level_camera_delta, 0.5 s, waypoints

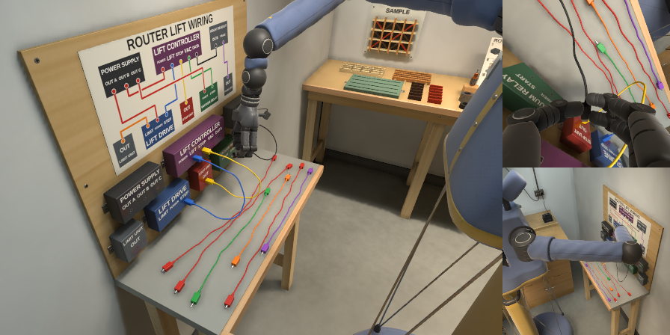R -41 599 924, -18 97 -14, 37 -6 -92, 5, tips 0 -15 159, 15 9 164, -15 15 161. Base. Camera 768, 0 58 81, 100 0 0

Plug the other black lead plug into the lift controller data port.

R492472505499552500495t500526481i500474480m500477485 B500500500
